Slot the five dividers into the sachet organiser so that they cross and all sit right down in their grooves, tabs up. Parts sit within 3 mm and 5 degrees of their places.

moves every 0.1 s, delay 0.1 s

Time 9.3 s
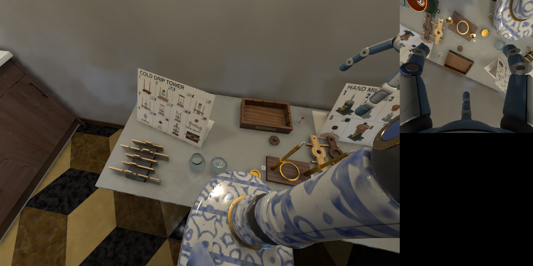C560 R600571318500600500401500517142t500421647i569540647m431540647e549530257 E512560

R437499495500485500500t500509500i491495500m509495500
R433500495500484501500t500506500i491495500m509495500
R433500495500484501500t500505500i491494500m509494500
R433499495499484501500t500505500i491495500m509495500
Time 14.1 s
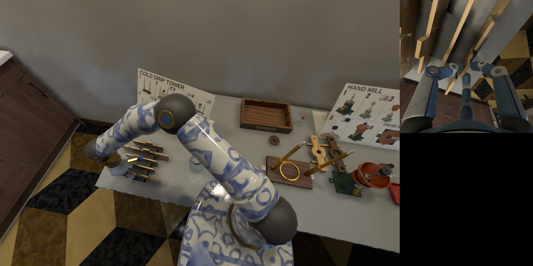C560 R420688302500600500476500403017t500484647i514509646m486508647e489581306 E512560

Rt500505500i496497500m505497500
Rt500500499i496497500m505497500
Rt500500499i501500500m505496499
Ri501500500m506496499
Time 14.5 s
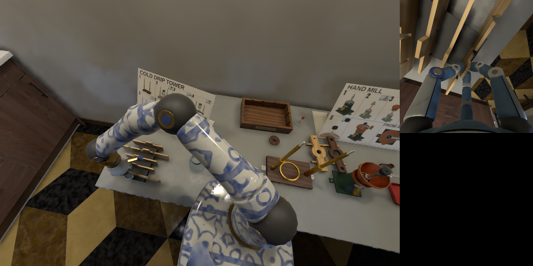C560 R420688302500600500476500403010t500488647i511507647m490507647e489581306 E512560

Rt500507497i494496496m506496496
Rt500517492i482489489m516490488
Rt500525486i473484480m524484479
Rt500525484i474484479m525483477
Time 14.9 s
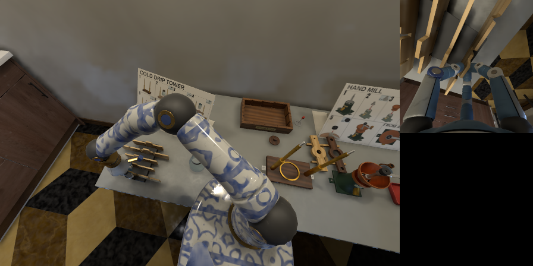C560 R420688302500600500476500403003t500488646i508505645m495505646e489581306 E512560

Ri475484478m524483478
R500498500i475484479
R500491500t500523485m523482478
R500480500
R501463500
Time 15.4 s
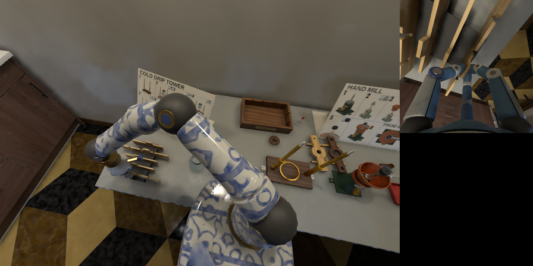C560 R420687302500600500476500403001t500489646i506505645m496505645e489580305 E512560

R502449500
R505445500500502500500
R513451501500507500500
R531468503499517499500
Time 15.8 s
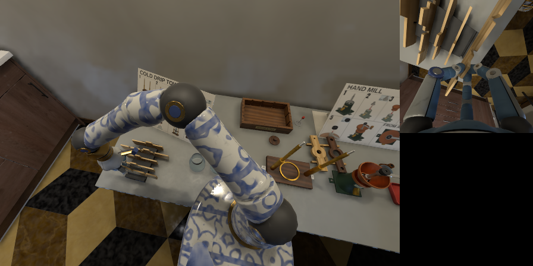C560 R421668302499600501475500403001t500489646i506505645m495505645e495569303 E512560

R549486506499527499500
R561496509499533499500m523481479
R565499510499535499500
R565500512499536499500
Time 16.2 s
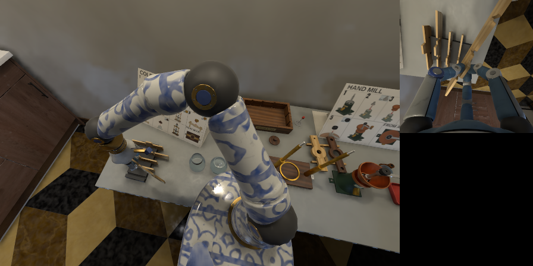C560 R439659305499600500443500418001t500489646i506505645m495505645e510554300 E512560

R566500514500536499500
R565500515500535499500
R564500516499534499500
R564500519499533499500t501524485m522481479
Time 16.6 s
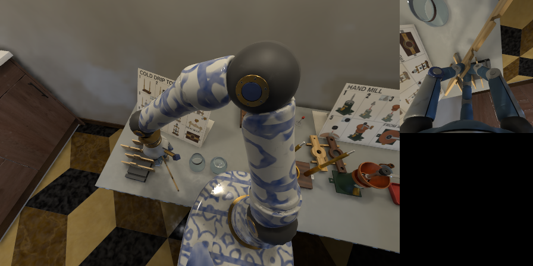C560 R466659311499600501410499456001t500489646i506505644m495505645e526543292 E512560

R562500520499532499500
R561500521500531499500
R561500522500531499500
R560500524500530499500
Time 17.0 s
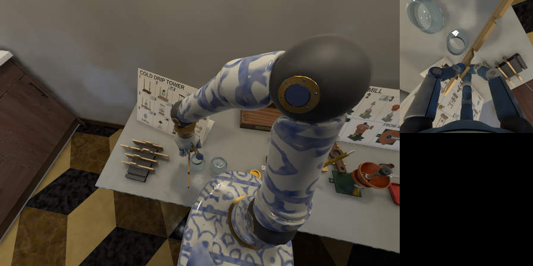C560 R493659319499600500400499502001t500489646i506505644m495504645e537537285 E512560

R559500525499529499500
R557500526500528499500t501524485m521480479
R556499528500527499500
R556499530500527499500
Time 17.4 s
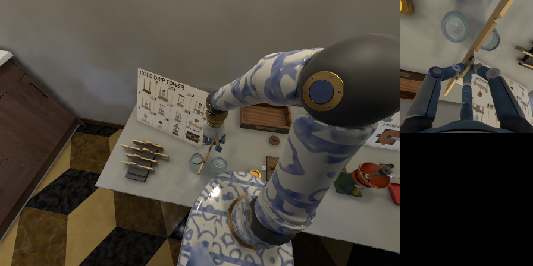C560 R518660330499600500410499544001t500489646i505505644m495504645e545536283 E512560

R555500532500526499500
R554500533500525499500
R554500535501524499500
R553500536501523499500t501524484
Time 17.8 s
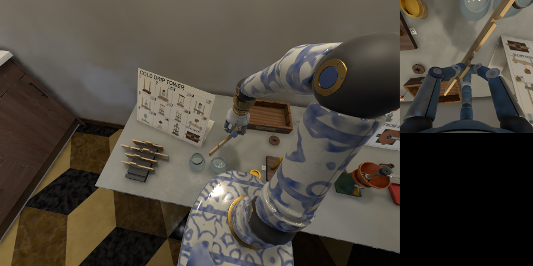C560 R542659344499600499434500575001t500489646i505505644m495504645e552538288 E512560

R553499538500523499500t501524484
R552500540500523499500t501524484
R550500541501522499500t501524484m521479479
R550500542501521499500t501524484m520479480
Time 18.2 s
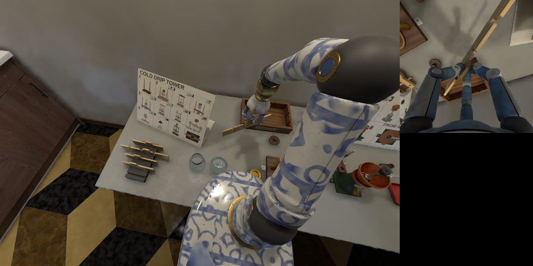C560 R564659359499600499463501593001t500489646i505505644m495504645e560544297 E512560

R551500544501520499500t501525484
R549501546501519499500t501525484
R547503547501518499500t501525484
R544513545501517499500t501525484
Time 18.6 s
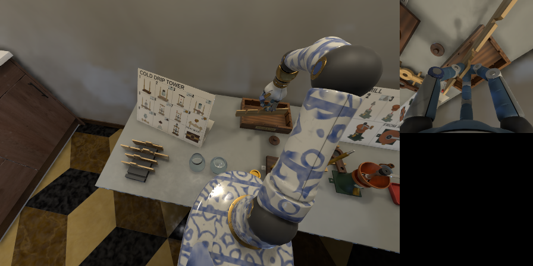C560 R585659378499600499493501600001t500488646i505505644m495504646e568556310 E512560

R540524543501515499500t502525484
R527526531501510499500t502525484
R514519517501505499500t502525484
R505510507t502525484
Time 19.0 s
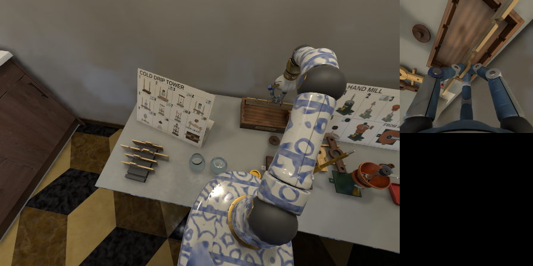C560 R601667394499600499514501599001t500488646i505505644m495504646e575576322 E512560

Rt502525484
Rt502525484
R499499501501500500500t502525484
Rt502525484
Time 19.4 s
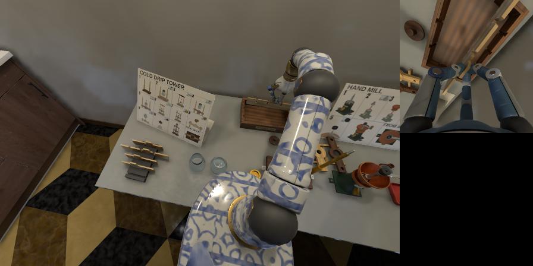C560 R603670396500600500515500599001t500488646i505505644m495504646e576580324 E512560

R498502501500496501500t502525484m520479481
R497505501499493502500t502525484
R498507500499494501500t502525484
R499509499t502525484
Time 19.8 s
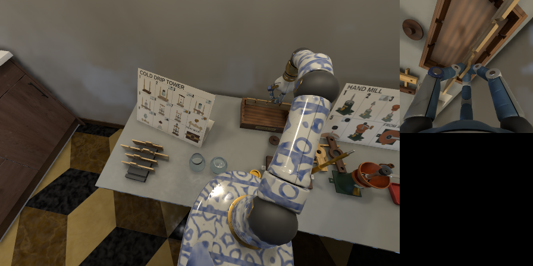C560 R602670397499600499510501599001t500488646i505505644m494504646e577581325 E512560

R499510500t502525484
R500512500t502525484
R501512500t502525484m519479481
R501513500t502525484
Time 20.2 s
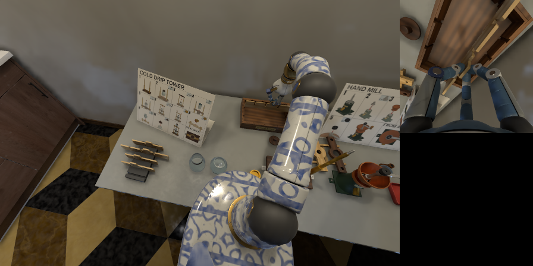C560 R602675396499600499508501600001t500488646i505505644m494504646e577583325 E512560

R500515500t502525484
R499518500t502525484
R498521500t502525484
R497521500t502525484
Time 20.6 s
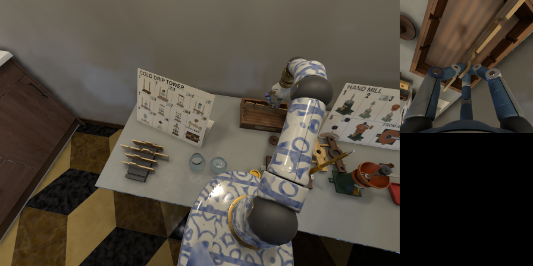C560 R602681396499600499508501600000t500488646i504505644m494503646e577587327 E512560

R498524500t500524485m528485476
R499520501i480485482
R499514500
hold
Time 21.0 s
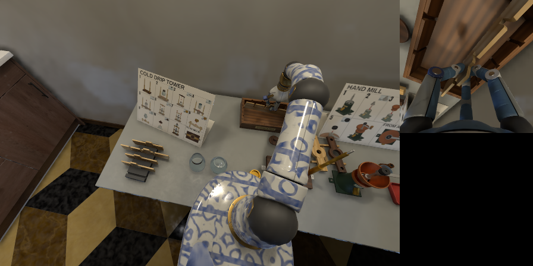C560 R602686397499600499508501600000t500489646i502505643m493504646e578590328 E512560

hold
R499503501
R499496501500500500500
R499493501500499498500
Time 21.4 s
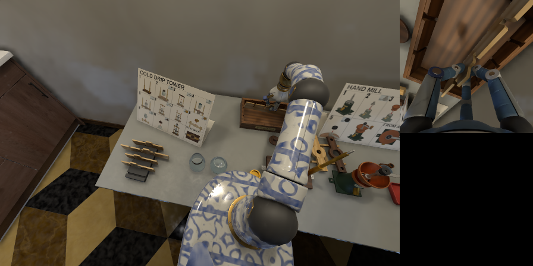C560 R602686397499600499508501600000t500489646i502505643m493504646e578589328 E512560

R498490500500499497500
R498491499499499497500
R498494500499500497500
R499497500499500498500
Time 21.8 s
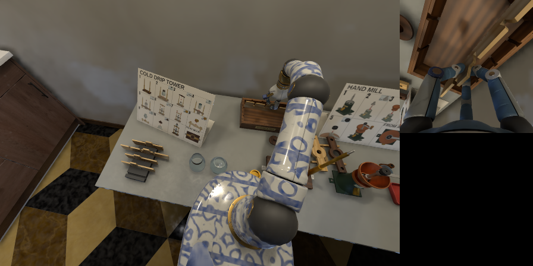C560 R602683396503600498506501600001t500489646i502505643m493504646e576586327 E512560

hold
R500499500
hold
hold
R500500499500499500500
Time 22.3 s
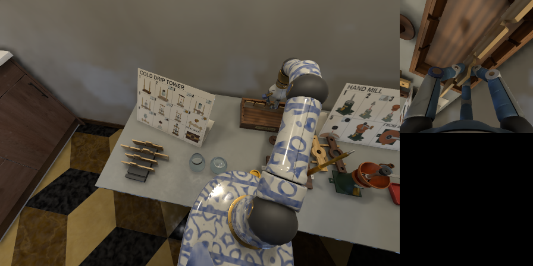C560 R601682396504600498507502600001t500489646i502505643m493504646e575586327 E512560

R500500499499498500500
hold
hold
R499501500
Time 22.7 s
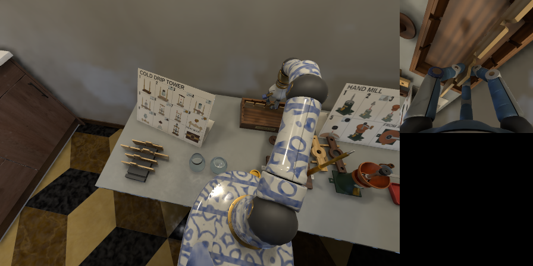C560 R601682396504600497505503600001t500489646i502505643m493504646e575586328 E512560

R499503500500499499500
R499506500500499498500
R499508500500500497500
R500511500500500497500
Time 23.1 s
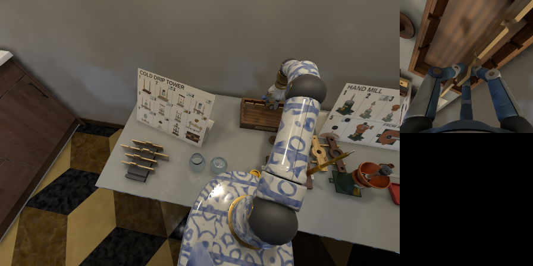C560 R601684396506600497504503600001t500489646i502505643m493504646e574587328 E512560

R500513500500500498500
R500516500
R500516500
R500514500
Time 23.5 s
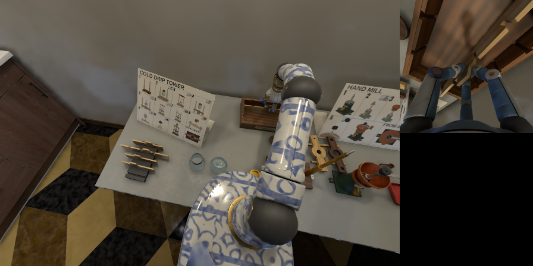C560 R601689396509600497504503600001t500489646i502505643m493504646e573590329 E512560

R500509500
R500504500
hold
hold
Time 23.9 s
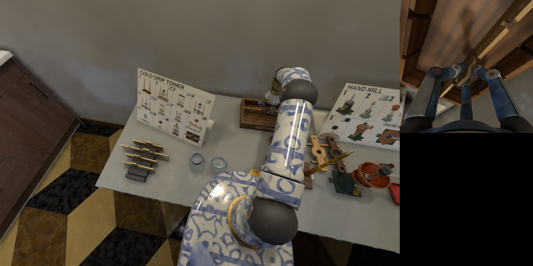C560 R601693396509600497504503600000t500489646i502505643m493504646e573592330 E512560

Rt500512494i489491492m516491490
R500500500t500501500i499500500m501500500
Rt500499500i501500500m499500500
Rt500499500i501501500m499501500
Rt500498499i502500499m499500499
Rt500498499i502501499m499501499
Rt500491499i510503501m492505499
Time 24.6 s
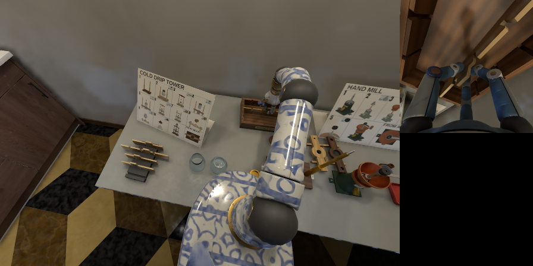C560 R601693396509600497504503600007t500486646i504507643m490506647e573592330 E512560

Rt500491500i511503502
Rt500494501i511503503
Rt500500501i507502502
R500498500
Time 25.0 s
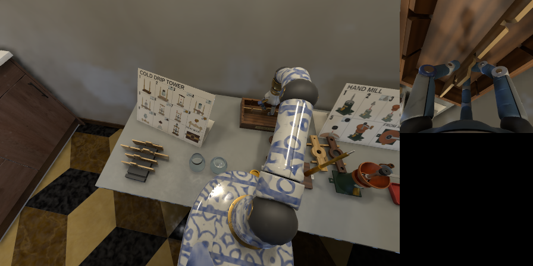C560 R601693396509600497504503600024t500477646i515510645m483510646e573592330 E512560

R500490500i503501501
R500478499i502500501
R499461498
R496450496
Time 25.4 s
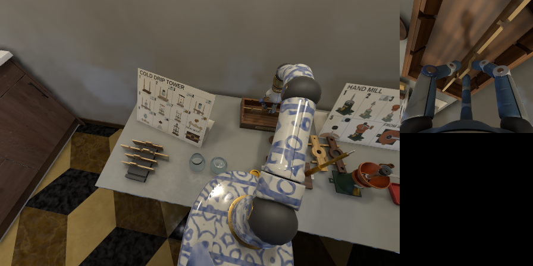C560 R601689396509600497504503600026t500479647i518511646m482510646e573589329 E512560

R485457486
R472471473499501500500e488455480
R459486463499502501500e483454477
R451495457
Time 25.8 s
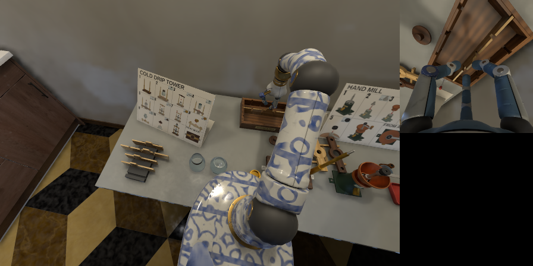C560 R593671388509600497505502600026t500479647i518510647m482511646e569572322 E512560

R448500455499502501500
R446500457499503501500
R446500460500503502500
R445500461500502502500
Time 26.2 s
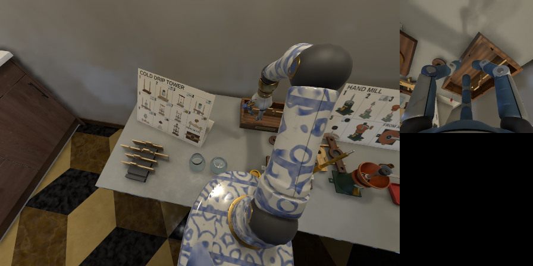C560 R571671370508600498508502600026t500479647i518510647m482511646e559556312 E512560

R445500464499502501500
R443501466499502501500
R442501469499503502500
R442500470
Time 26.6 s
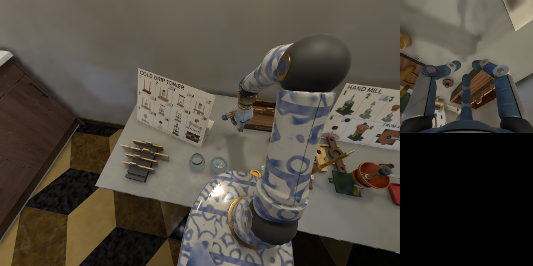C560 R547671355506600498511501599026t500479647i518510647m482511646e547547304 E512560

R441500473500502501500
R441500475500502501500
R440500478500502502500
R439500479500502502500
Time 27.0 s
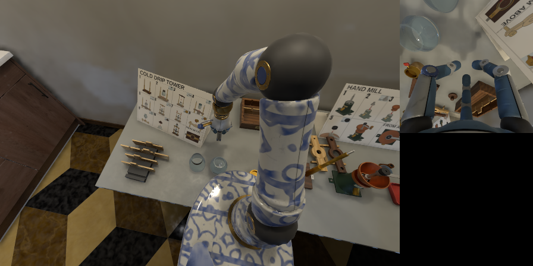C560 R522671344505600499515501599026t500479647i518510647m482511646e536544298 E512560

R439500482500502502500
R437500484500502501500
R436500486500502501500
R436501488500502502500
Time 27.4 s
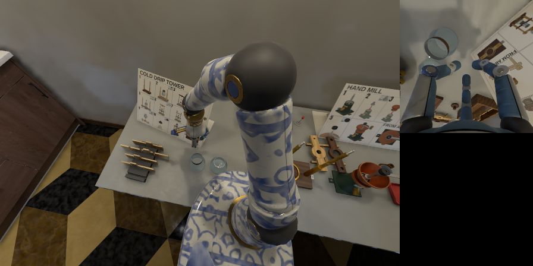C560 R498671337504600499517500599026t500479647i518510647m482511646e524545295 E512560

R435503490500502502500
R434507493501502502500
R432518495501502502500
R433527497501502501500
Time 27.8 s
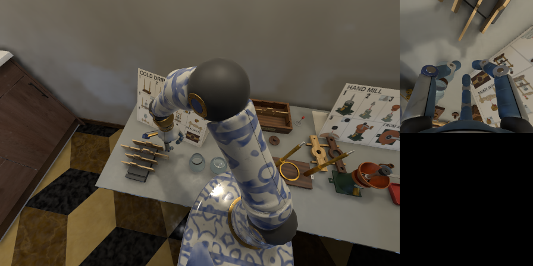C560 R467674332502600500521500598026t500479647i518510647m482511646e510550294 E512560

R436522499501502501500
R440511500501502502500
R457504501
R475501502
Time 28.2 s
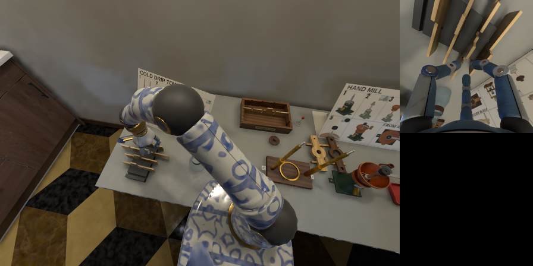C560 R441681331502600500524500597026t500479647i518510647m482511646e493565296 E512560

R490500502
hold
hold
R501499501
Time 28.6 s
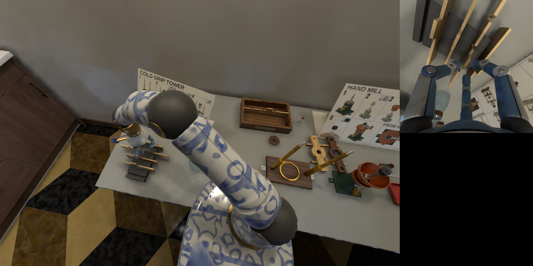C560 R436682331501600500524500597026t500479647i518510647m482511646e490568296 E512560

hold
hold
R500502501
R499504502
R499506501
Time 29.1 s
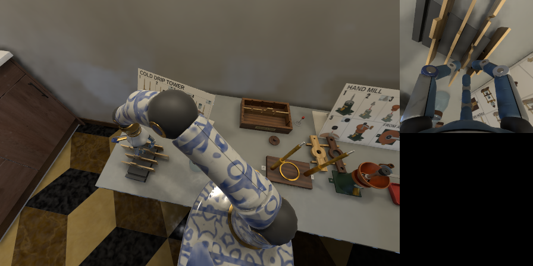C560 R436682331500600500524500597026t500479647i518510647m482511646e490568296 E512560

R500508500
R500511500
R500513500t500503500i497499500m502499500
R500510500t500505500i495497500m504498500
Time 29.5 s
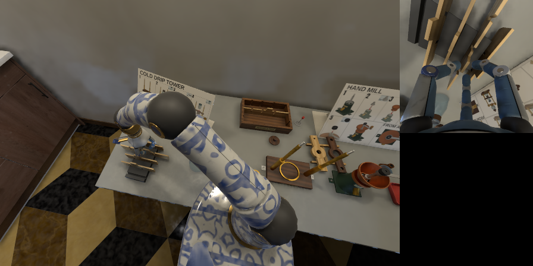C560 R436685331501600500524500597026t500479647i518510647m482511646e488571297 E512560

R500507500t500505500
Rt500505500i495497500m504498500
Rt500505500i495497500m504497500
Rt500505500i495497500m504497500
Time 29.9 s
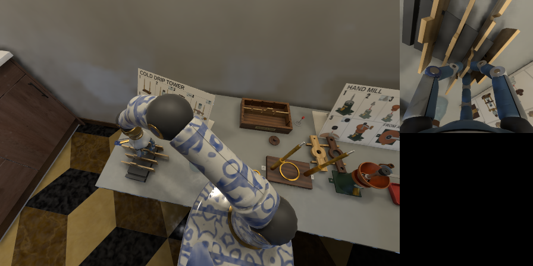C560 R436689331500600500524500597016t500485647i514508647m485509646e488573298 E512560

Rt500505500i495497500m504497500
Rt500500499i500500499m504497500
Rm505497500
Rm505497499
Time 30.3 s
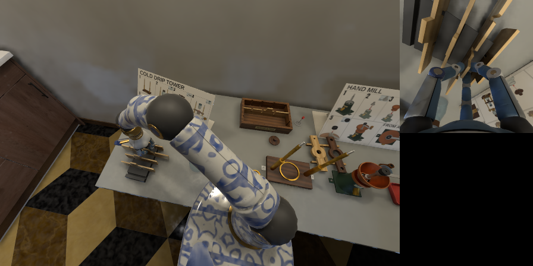C560 R436689331500600500524500597009t500487648i510507648m489507647e488573298 E512560

Ri499499499m502499499
Rt500511495i488492493m511493492
Rt500520490i477487485m520487484
Rt500525485i473483478m526483477
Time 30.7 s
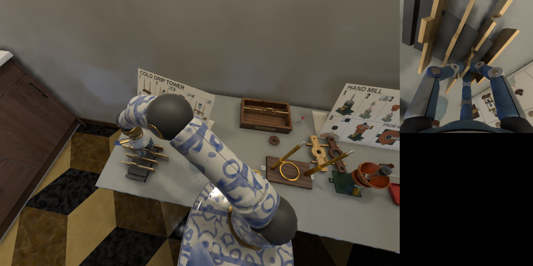C560 R436689331500600500524500597006t500487646i509506646m493505646e488573298 E512560

Ri476485480m524483479
R501498500i476485480
R501490500m525484479
R501479500
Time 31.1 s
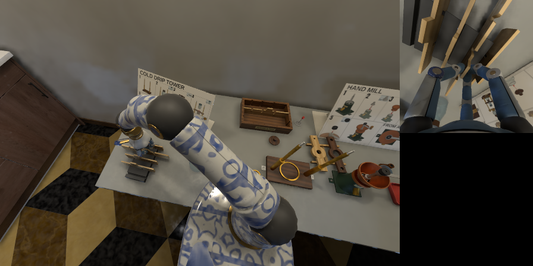C560 R436688331500600500524500597001t500489646i505505644m495505645e488572298 E512560

R502463500
R506449499m525484478
R521442497
R539443495
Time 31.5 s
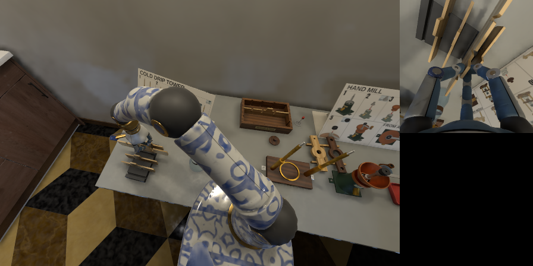C560 R437674331500600501524499597001t500489646i505505644m495505645e493563294 E512560

R555454495499499500500
R564470495
R567485497
R566495498
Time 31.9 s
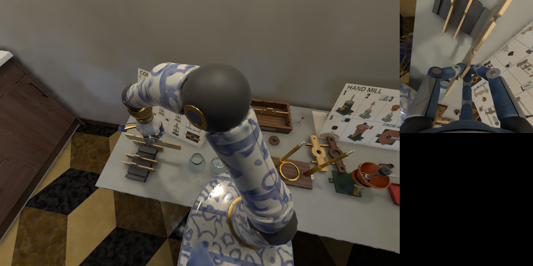C560 R458655330499600501523500597001t500489646i505505644m495505645e511546287 E512560

R566500501500499499500
R566500503
R565500505499499499500
R564500508499499498500
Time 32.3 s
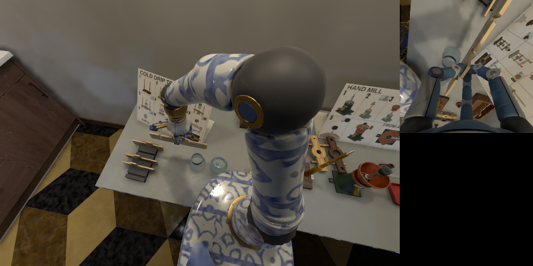C560 R486653330499600501522499598001t500489646i505505644m495505645e526538281 E512560

R562500510
R562500512500499499500
R561500515
R561500517500499499500
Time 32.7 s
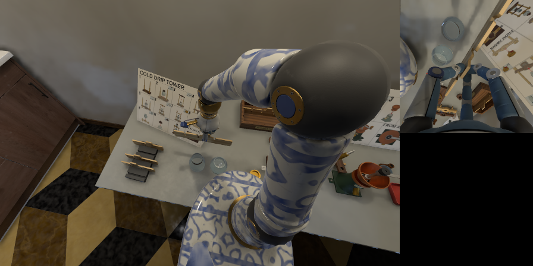C560 R513653334499600500520500598001t500489646i505505644m495505645e536535279 E512560

R560500519
R560500521500499499500
R559500524
R558500526
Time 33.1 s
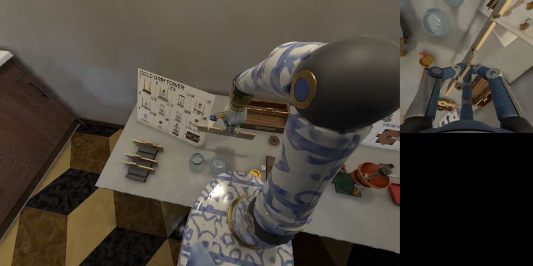C560 R538653343499600500519500598001t500489646i505505644m495505645e542536283 E512560

R557500528500499499500
R557500530
R556501533501499499500
R556500535
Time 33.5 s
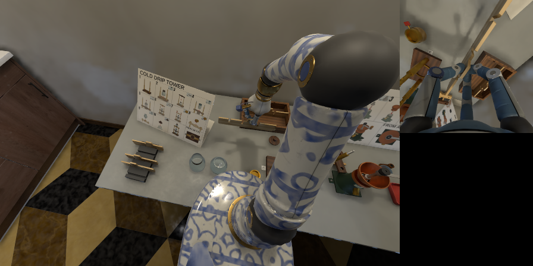C560 R563653354500600499518501598001t500489646i505505644m495505645e549540292 E512560

R555500537501499500500
R553501539
R550505539
R543511535501499499500
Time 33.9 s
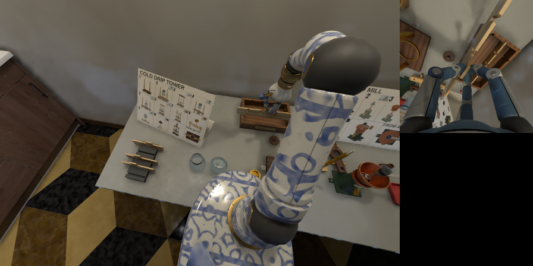C560 R586653370499600499516501599001t500489646i505505644m495505645e560550305 E512560

R530526525
R515538514
R504535506
R500523502
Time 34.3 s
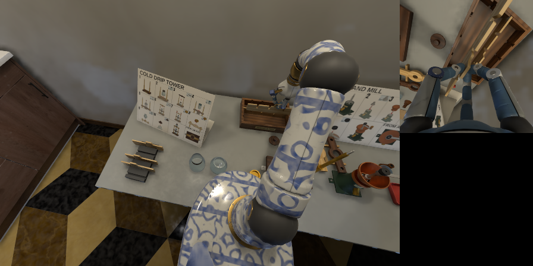C560 R599663381499600499515501599001t500489646i505505644m495505645e568563316 E512560

R499510500
hold
hold
R500500500
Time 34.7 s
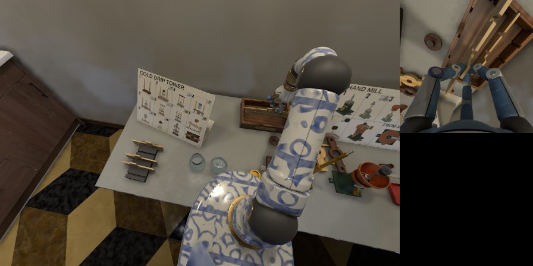C560 R600670381500600500515500599001t500489646i505505644m495505645e569566318 E512560

R500502500
R500507500499500501500
R501513500498499503500
R501515500
